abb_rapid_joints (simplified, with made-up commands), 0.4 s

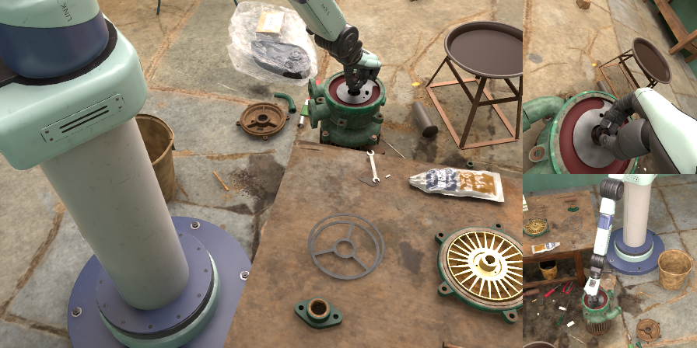R joints -3 110 3 37 -7 -2 3, 684 75 318, -4 1 -100, 99 11 -4, 6, tips 15 35 124, 24 57 124, 6 55 124, -10 41 58, -21 41 52. Camera -54 -648 1187, 32 55 -77, 82 -57 -6
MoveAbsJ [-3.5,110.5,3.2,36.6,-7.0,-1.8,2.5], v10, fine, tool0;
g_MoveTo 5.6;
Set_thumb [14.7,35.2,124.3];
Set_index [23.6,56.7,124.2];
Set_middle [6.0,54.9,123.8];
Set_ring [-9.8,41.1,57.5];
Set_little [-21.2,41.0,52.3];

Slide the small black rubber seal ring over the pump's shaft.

MoveAbsJ [-3.9,111.4,2.3,36.1,-6.6,-1.8,2.8], v20, fine, tool0;
g_MoveTo 6.1;
Set_thumb [15.0,36.9,123.3];
Set_index [23.7,57.3,124.9];
Set_middle [5.9,58.9,124.4];
Set_ring [-10.2,41.0,61.3];
Set_little [-20.6,40.0,55.1];
